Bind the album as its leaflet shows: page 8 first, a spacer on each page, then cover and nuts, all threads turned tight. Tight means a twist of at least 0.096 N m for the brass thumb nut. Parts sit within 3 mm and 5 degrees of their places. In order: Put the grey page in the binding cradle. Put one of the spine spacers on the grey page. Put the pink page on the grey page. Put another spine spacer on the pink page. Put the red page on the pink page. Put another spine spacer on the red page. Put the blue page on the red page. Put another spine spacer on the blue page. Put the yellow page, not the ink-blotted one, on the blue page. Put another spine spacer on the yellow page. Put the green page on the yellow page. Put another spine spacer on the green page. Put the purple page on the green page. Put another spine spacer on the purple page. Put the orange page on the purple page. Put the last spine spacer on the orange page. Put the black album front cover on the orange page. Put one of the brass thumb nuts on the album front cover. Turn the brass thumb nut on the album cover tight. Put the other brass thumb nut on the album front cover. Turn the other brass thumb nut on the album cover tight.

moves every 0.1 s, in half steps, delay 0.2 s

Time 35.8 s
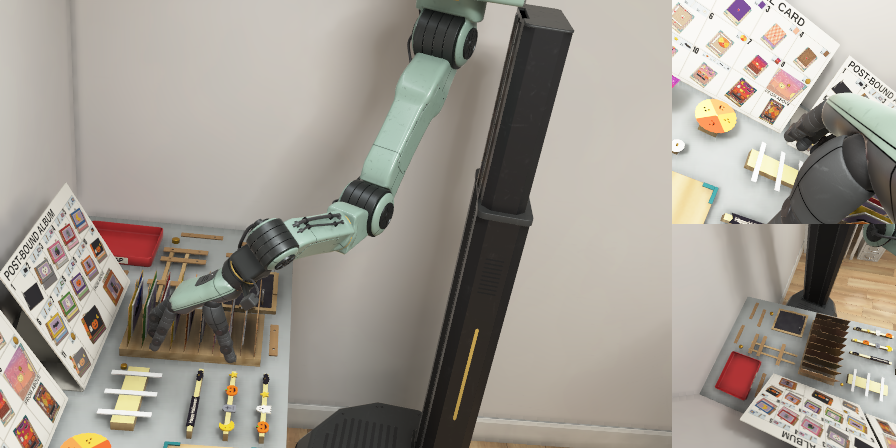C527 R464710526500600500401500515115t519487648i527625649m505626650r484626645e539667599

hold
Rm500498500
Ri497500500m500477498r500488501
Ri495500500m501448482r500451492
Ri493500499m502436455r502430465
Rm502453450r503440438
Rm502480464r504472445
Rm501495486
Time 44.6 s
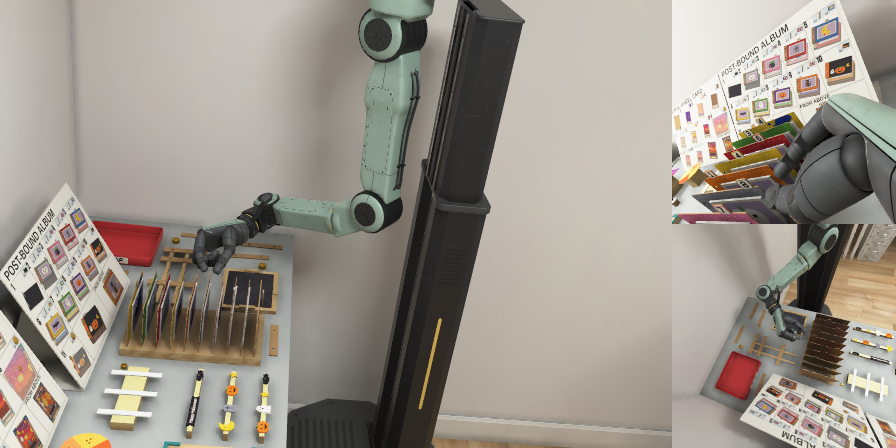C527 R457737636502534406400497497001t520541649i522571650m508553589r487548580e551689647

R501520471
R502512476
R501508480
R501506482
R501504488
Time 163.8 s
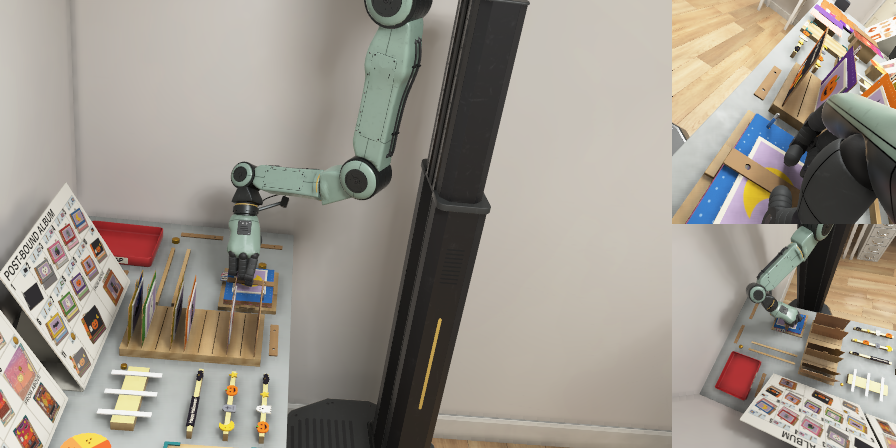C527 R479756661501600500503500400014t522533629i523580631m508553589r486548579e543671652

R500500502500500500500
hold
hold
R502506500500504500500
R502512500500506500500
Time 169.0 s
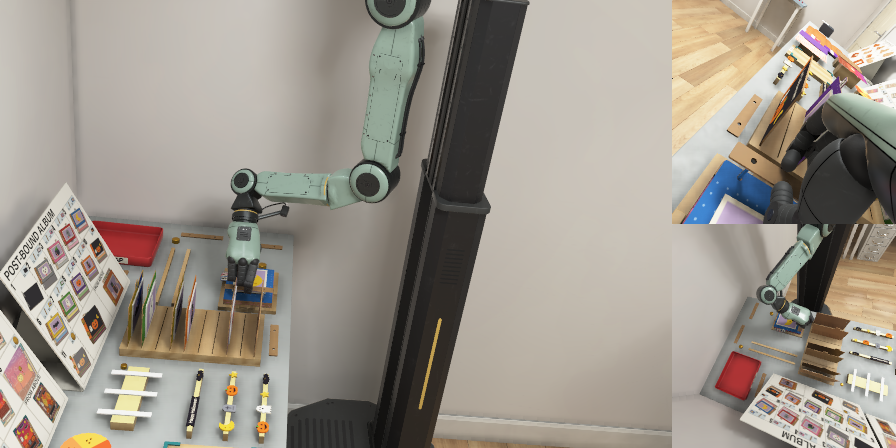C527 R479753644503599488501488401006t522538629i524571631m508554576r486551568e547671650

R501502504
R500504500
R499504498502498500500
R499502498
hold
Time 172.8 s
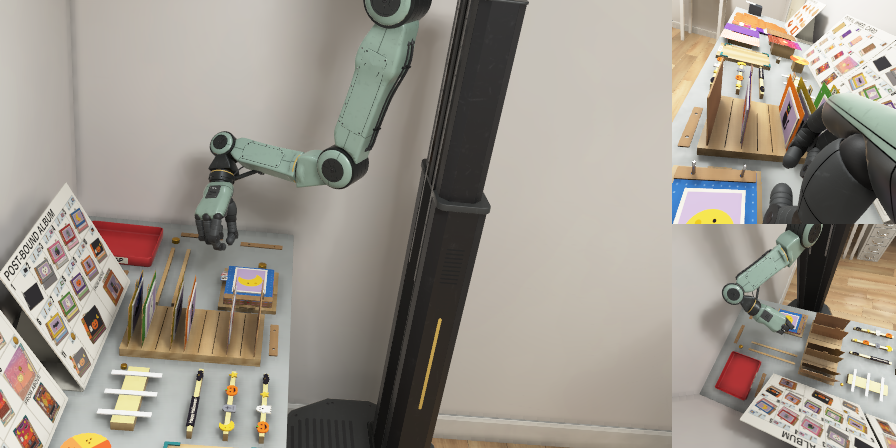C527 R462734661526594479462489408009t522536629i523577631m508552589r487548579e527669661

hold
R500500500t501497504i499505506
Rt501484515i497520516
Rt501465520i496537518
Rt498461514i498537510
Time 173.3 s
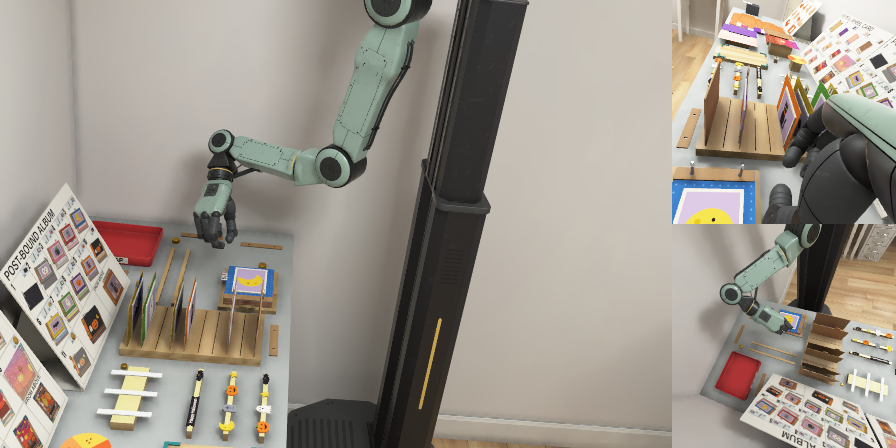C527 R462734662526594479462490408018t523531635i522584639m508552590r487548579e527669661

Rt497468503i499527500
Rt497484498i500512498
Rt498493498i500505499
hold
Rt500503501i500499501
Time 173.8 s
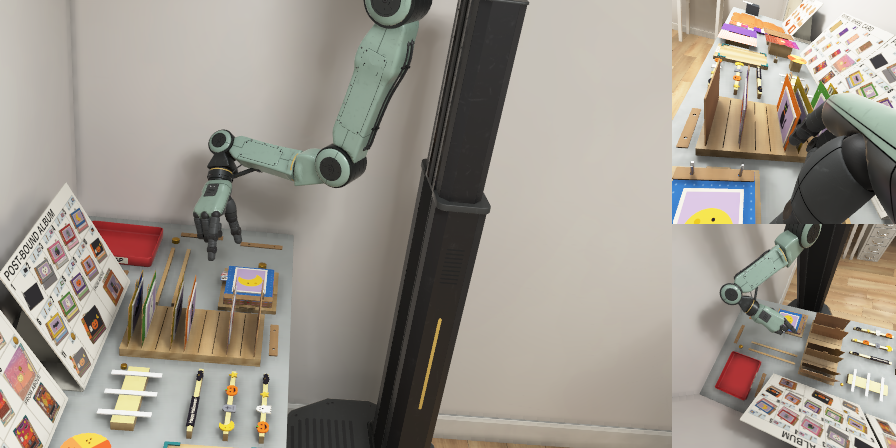C527 R462734662526594479462490408081t520488648i519626648m508552590r487548579e527669661

R497500497499504498500t500509501i500496501
R493500494498510493500t500512501i500493501
R488500491495514488500t500512500i500491501
R485502488493520486500t500511500i500490501
R482502483490526483500t500511500i500490500
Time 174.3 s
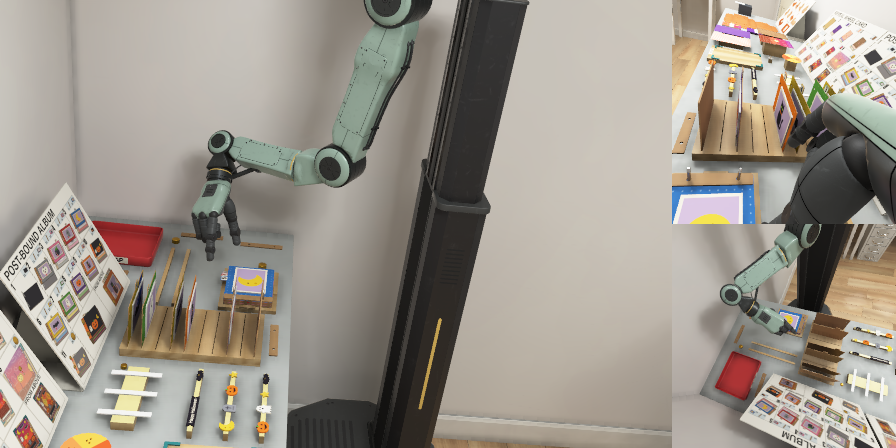C527 R460734660530591473454490412063t519501649i520616650m508552590r487548579e526669662

R480502481488528481500t500511500i500490500
R480502481486530480500t500511500i500489500
R480502481486530480500t500511500i500490500
R480502482486530482500t500510500i500489500
R480502481484530483500t500509500i500489500
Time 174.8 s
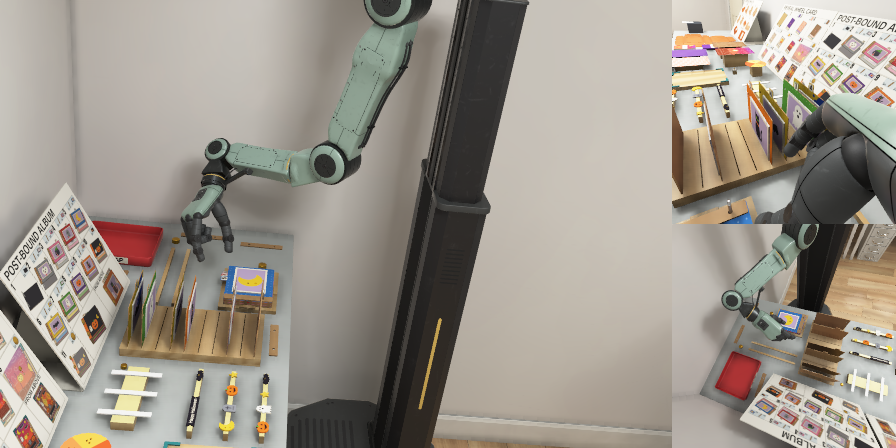C527 R456734654537582456432491427041t519517649i520601650m508552590r487548579e523668663

R482504481481532485500t500508500i500489500
R484504483481532485500t500509500i500489500
R486504484481530487500t500509500i501489500
R484504482478530488500t500509500i501489500
R484504482478530488500t500510500i501489500
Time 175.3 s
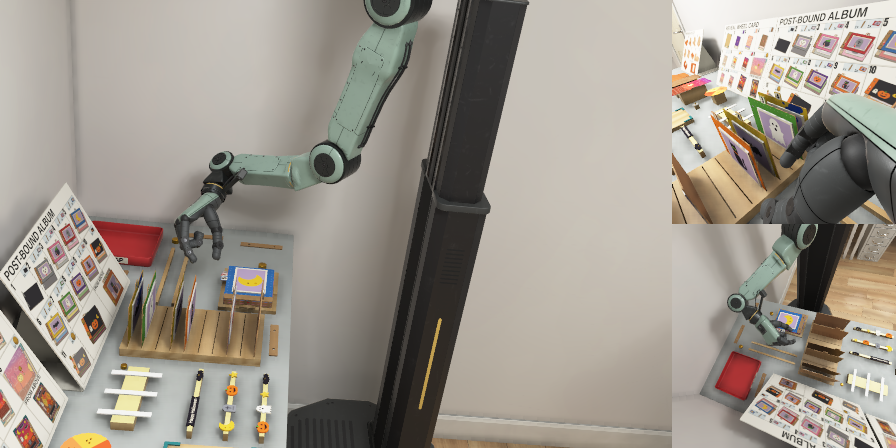C527 R450734648532566432413493451019t519530649i520584650m508552590r487548579e524669664

R486504482478530490500t500500499i500498500
R485504480477532492500t501509498i501490498m500500498r500500499
R485504478477532492500t500501500i500498500m500501500r500500501
R487504478479528493500i500497501r500500501
R488504481481524495500t500501501i500500501m500500501r500500501
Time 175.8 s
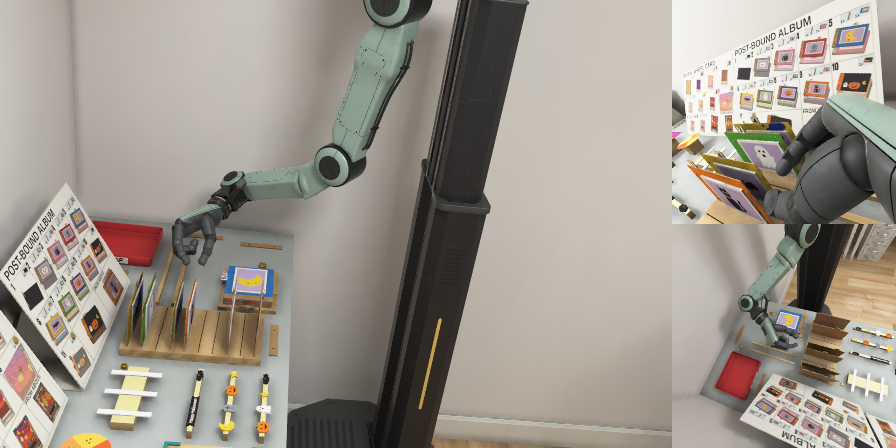C527 R445734642515546412402495480002t520540648i521571649m508552588r487548579e528670662

R489504485484518496500t500506499i501493498r500500499
R492502490490514498500t500499500i500499500r500500499
R498502493496508499500t500499500r501500500
R501500496498504500500t501505499i501495499m500500498r500500499
R500500500t500501500i500501500m500500499
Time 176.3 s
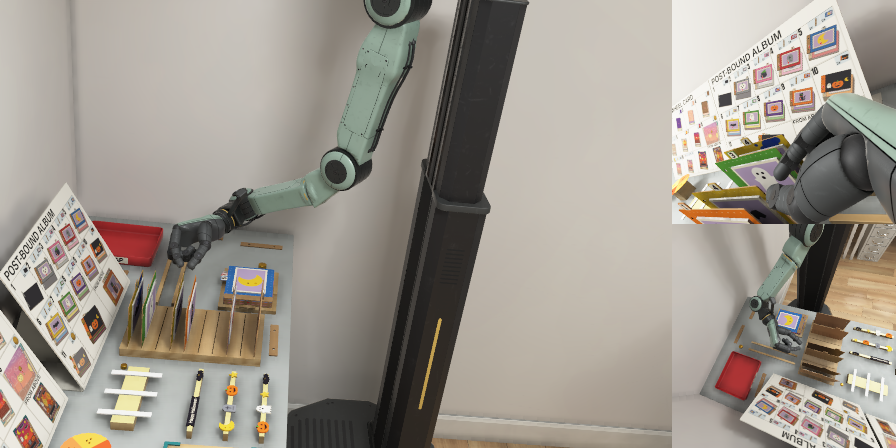C527 R442735638502534406400497496002t520540648i521570650m508552589r487548579e531670659

Rm500500501r499500501
Ri499504501r500500501
R501508490m500500501
R502520478
R501526471
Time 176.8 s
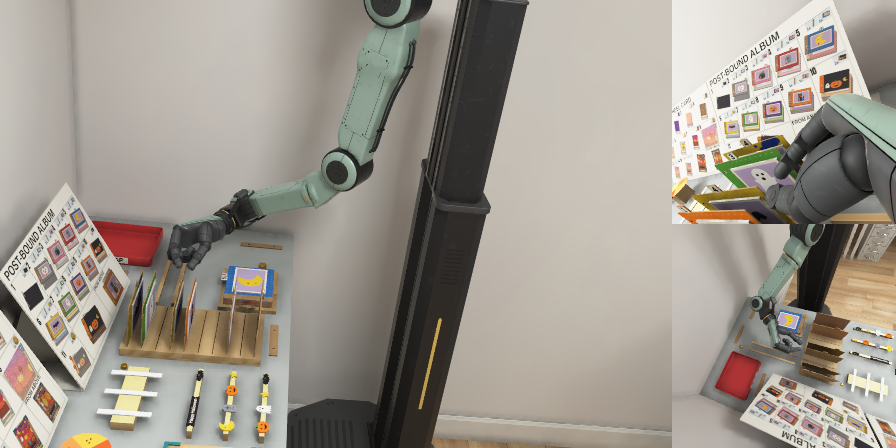C527 R442735637502534406400497497001t520542648i521571650m508552590r487548580e531670659

R500524469
R501518471
R502510478
R502508478
R501508480
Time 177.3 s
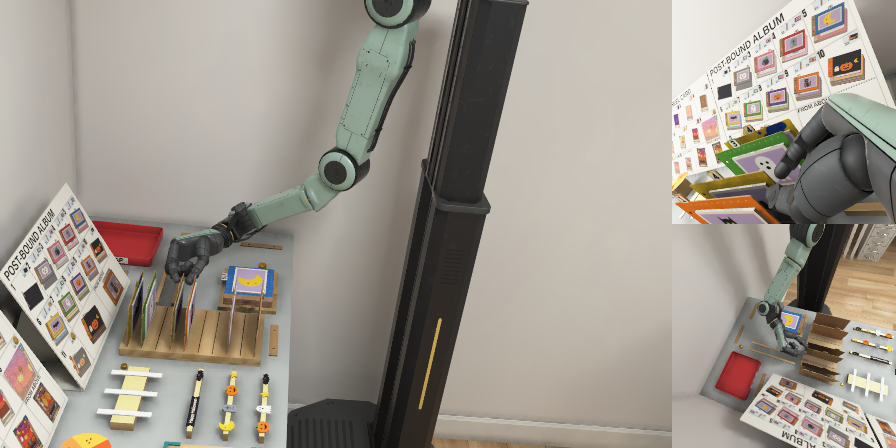C527 R442741629502534406400497497001t520542648i521571650m508552590r487548580e529670658

R502504486
hold
hold
Rt500499501i500499500
Rt500503501i501495500
Rt500504500
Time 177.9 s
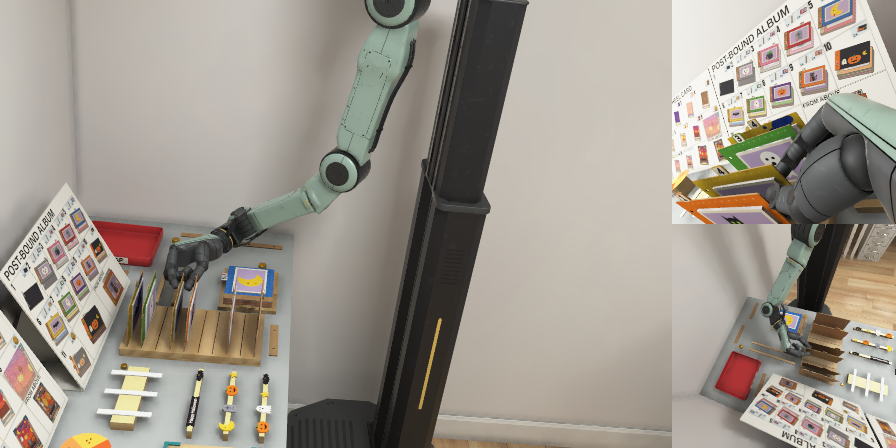C527 R442742626502534406400497497000t519542648i521571650m508552590r487548580e530670658

Rt500505500i501494500
Rt500505500i500495500
Rt501507498i501493497m500500499
Rt502518493i503482492m500500496r500500497
R500490500t503528487i505473486r500500496
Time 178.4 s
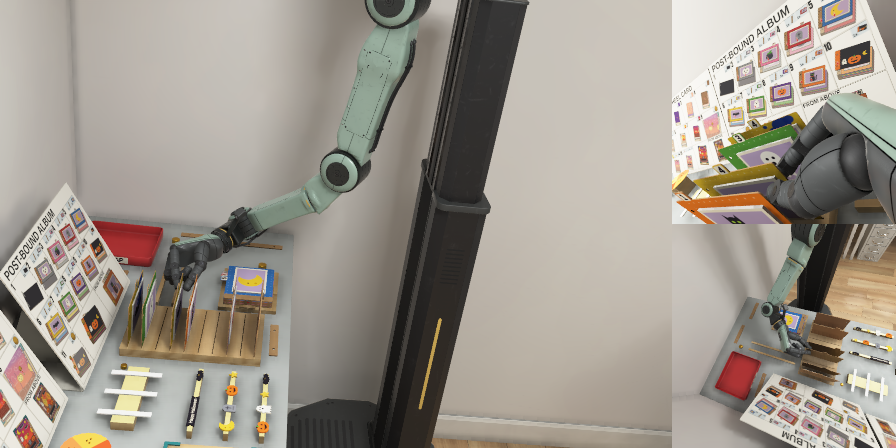C527 R442742626502534406400497497000t520545649i522565651m508552590r487548580e530670658

R500474500t503529487i505472486m500500496
R499460510499506496500i505471486m500500496r500500497
R500450525499514487500m500500496r500500497
R503446538498518483500i504471486m500500496r500500497
R507442555498518477500t505527488m500500496r500501497
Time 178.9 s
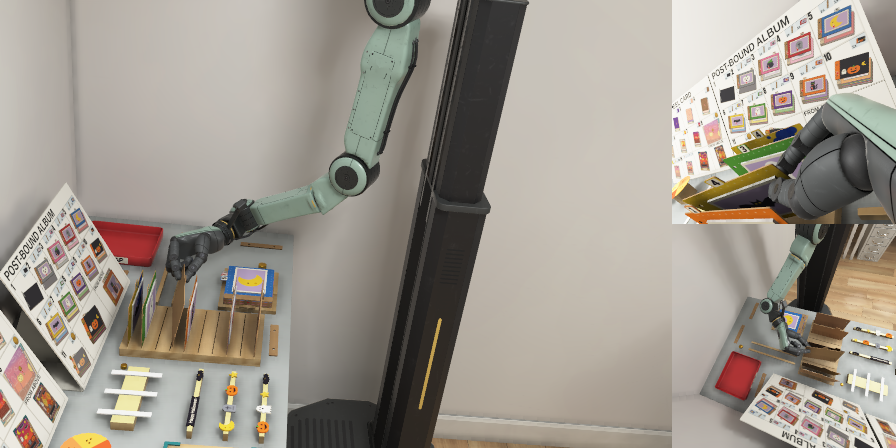C527 R442734629499534406400502502000t518548648i524564650m508553583r487549574e539671654

R509448577498516475500m500500496r500501497
R515466597500510475500
R520482606501504473500t506527488m500501497r500501497
R525490612501502471500
R531498605503500466500
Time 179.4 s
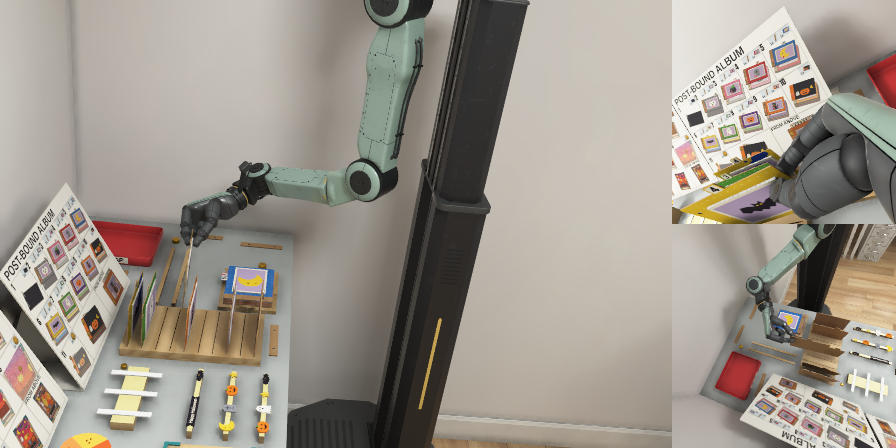C527 R447722655495536407405528516000t518548648i523564650m508553577r487550569e544671652

R539506584503500455500r500502498
R544516563503500447500
R543522542504498443500
R543524527506498444500
R542526521506500444500t508528488
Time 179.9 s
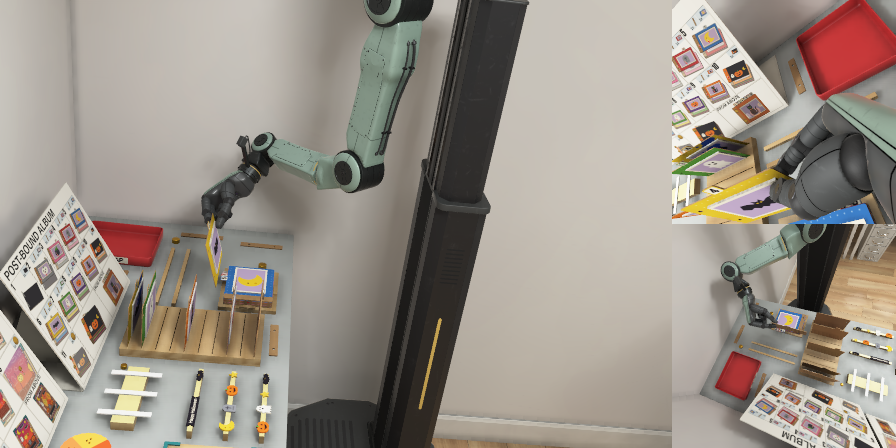C527 R457725673507537407424562519000t518548648i523564650m508554576r487552567e536671660

R542528521504500443500
R540528521504500443500
R535530517506500444500
R524532512506498446500
R513534505504498445500
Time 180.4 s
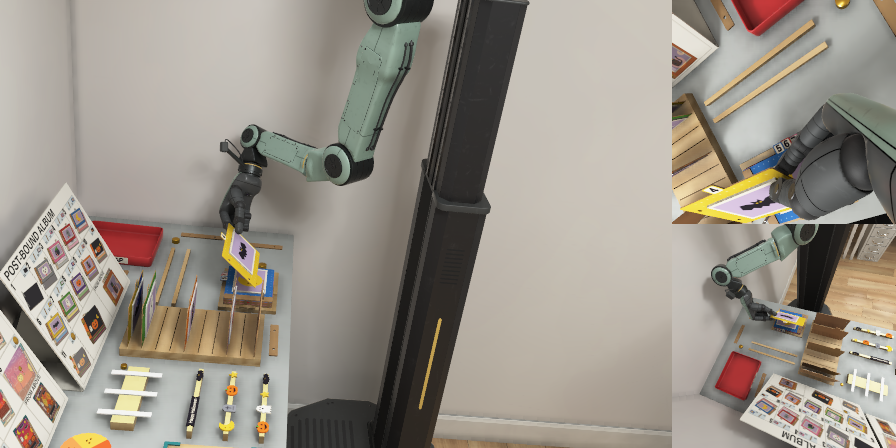C527 R469732679524532408467591524000t518548648i523564650m508554576r487552567e529669666

R504534501505500448500
R500532502505500454500
R498526500503500466500
R498518500502500476500
R500508500503498486500
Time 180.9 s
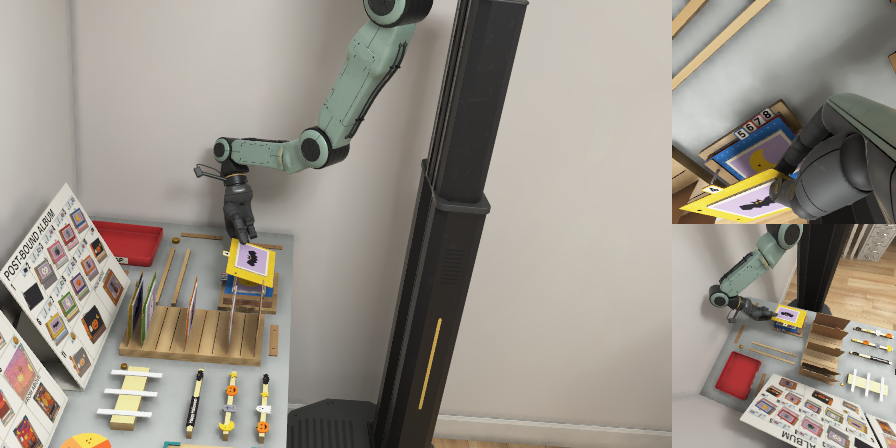C527 R471741679535521409511596526000t518548648i523564650m508554576r487552567e513663676

Rt509528488i505472486
R500500498502500500500
hold
hold
R498504501504502493500
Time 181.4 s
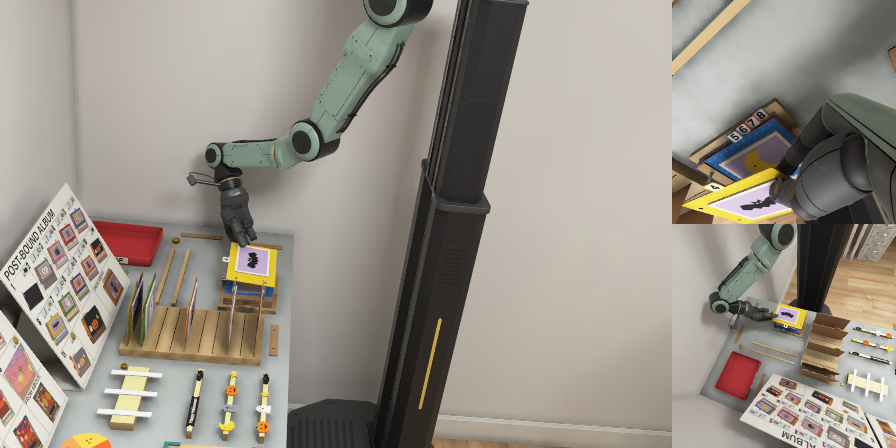C527 R471742679537520409516595528000t518548648i522564650m508554576r487552567e510662678

R498508501510502484500
R498508501513502483500
R498508501510502484500
R500504502506502491500
R500502500
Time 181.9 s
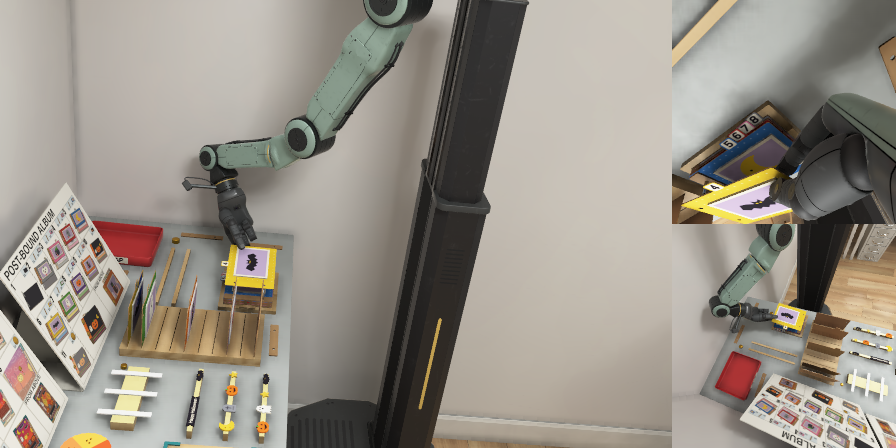C527 R471744680537523410528590534000t518548648i522564650m508554576r487552567e506660679

hold
hold
R500500500499498504500t510528488i505473487
R500502502499498506500
R500506502499500504500
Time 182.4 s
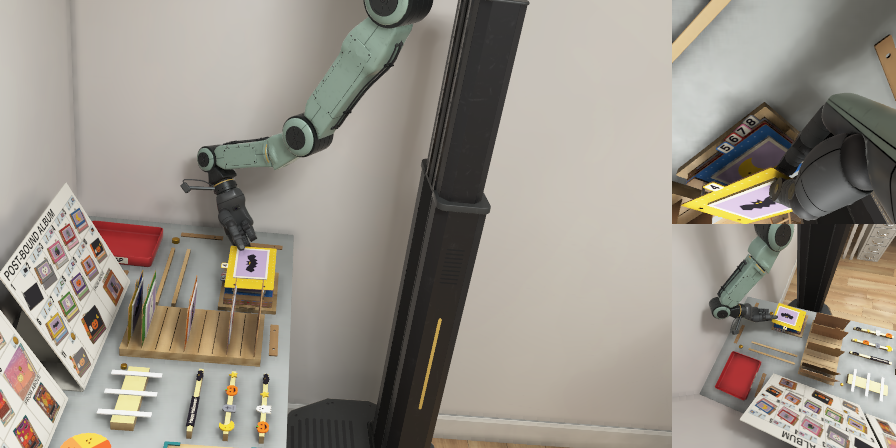C527 R471744680538524410528589535000t518548648i522564650m508554576r487552567e506660678

R502506500
R500504498
R499504496
R500504494
hold
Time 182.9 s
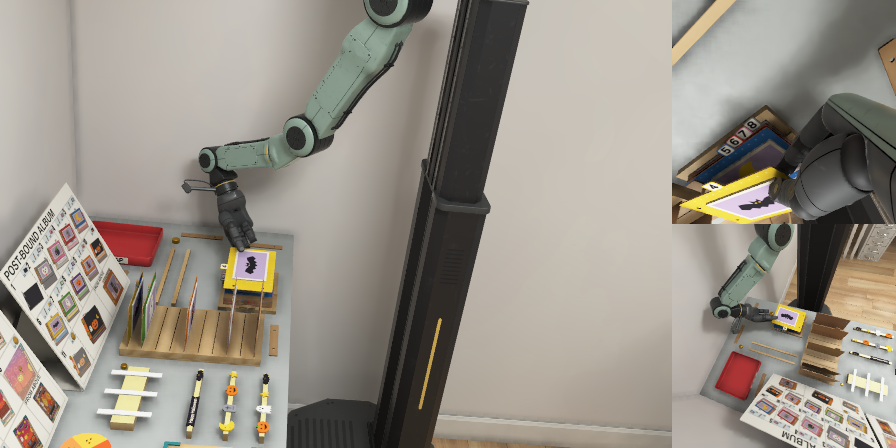C527 R471746680537524410526590535000t519548648i523564650m508554576r487552567e506660679

R500502498
R500504502
R499504504
R499502504t510528487
R500504502502500500500
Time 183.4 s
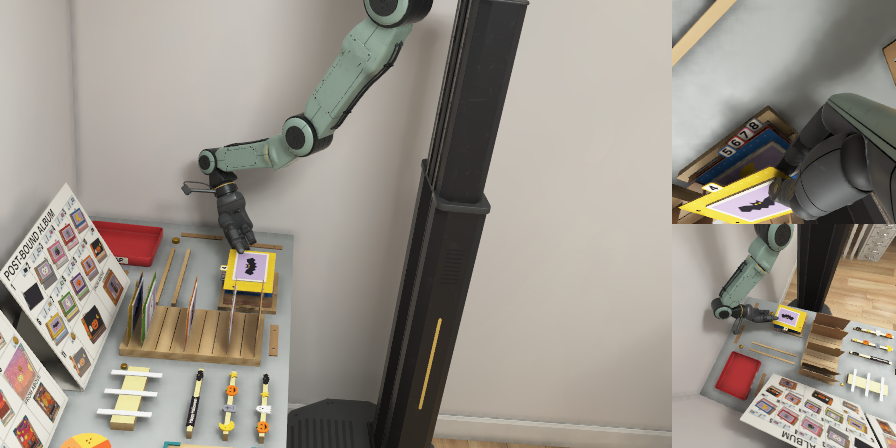C527 R471747680537524410526590535000t519548648i523564650m508554576r487552567e505660679

R500506498
R500508498
R500510500
R500506500
hold
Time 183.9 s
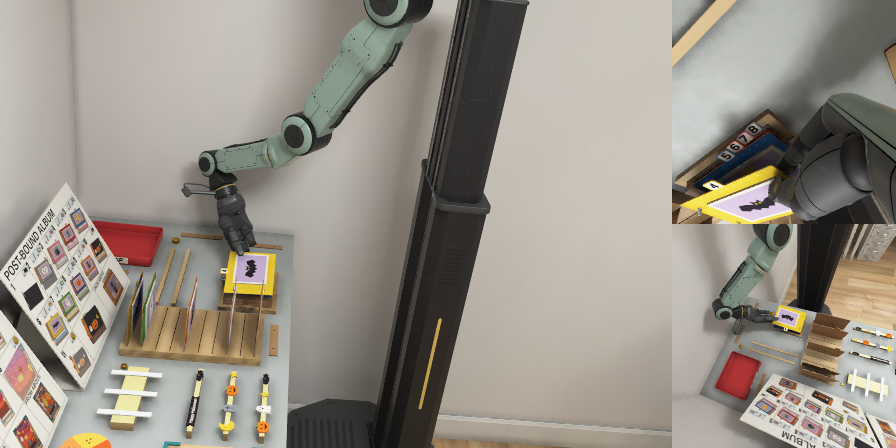C527 R471749680537524410526590535000t519548648i523564650m508554576r487552567e504659680

hold
Rt506514495i502485494
R500500498502500500500t499500500i500499500
R500502498504500501500t500499500i500501500
R500500498506500500500
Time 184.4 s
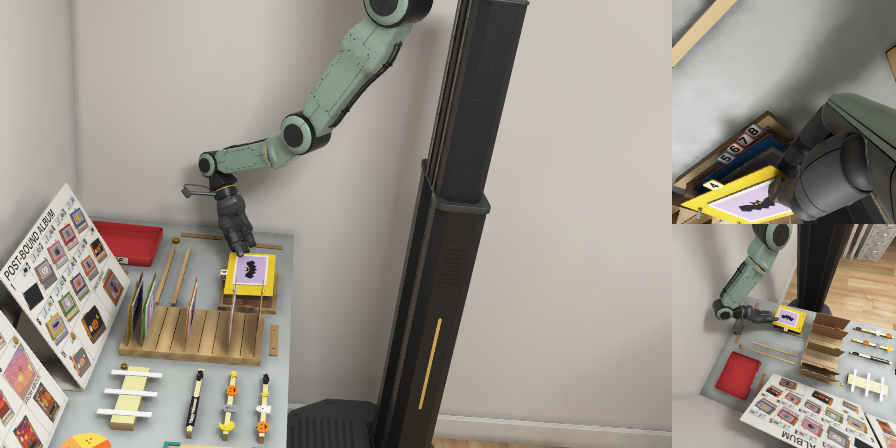C527 R471749679537525411526590536000t519547648i523565650m508554576r487552567e505659679

R498500500506500500500t501500499i500501499
R500500498504500501500
R500500500502500500500t501497500i499504500
R500500502502500499500t501496500
R498500510
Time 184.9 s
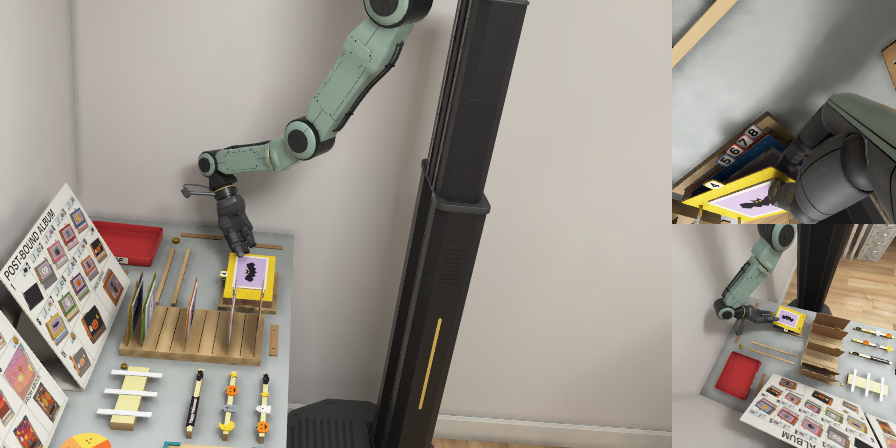C527 R471749679537529412526588540000t519545648i523568650m508554576r487552567e507661677

R497500520t500499500
R495498528t500501500
R495496528501500502500
R491486520509500504500i501499500
R491476512515500506500i500500499m500500501r500499501
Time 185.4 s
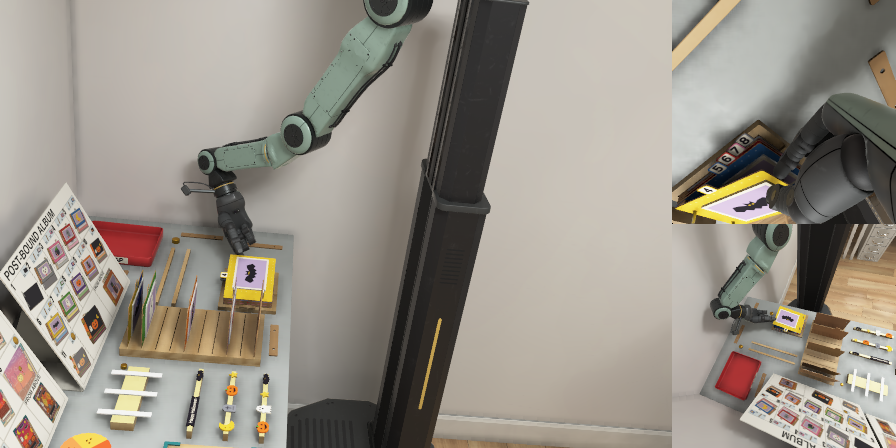C527 R470748685537531412525587541000t520543648i522570650m508554576r487552567e504659680

R491472504519500507500t500499501i500501500m500500502r500498506
R493472496521500507500i499501500m500499508r500496508
R494472490520498509500m500499506r500497508
R497470487520500509500t500499500i499500500m500497506r500499506
R498470485524500510500m500498505r500500504
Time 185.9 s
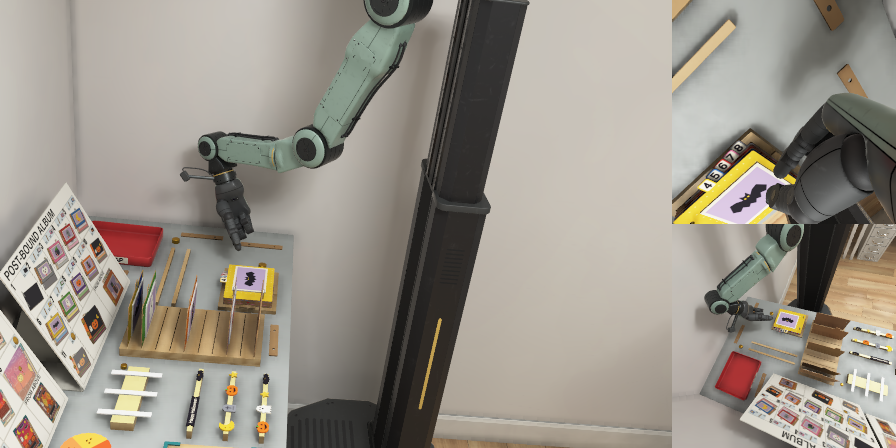C527 R467741686534551421518579558001t519542649i522571650m508552583r487548576e515665670

R499468479528500511500m500499504r500500503
R501466473530500512500
R501470473528500511500m500501502
R502476478522500510500m500501502
R502484486513500507500
